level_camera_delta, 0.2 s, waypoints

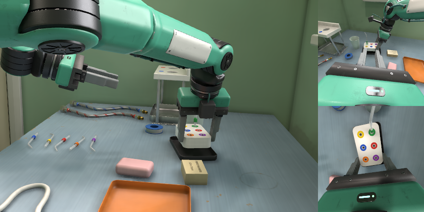R 104 269 790, -4 96 28, 99 0 16, 67. L -101 144 791, 95 26 19, 15 16 -98, 26. Camera 322, 1 24 97, 100 -5 0

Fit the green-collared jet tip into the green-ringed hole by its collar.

R500512500500498500490 L500500500499499501500
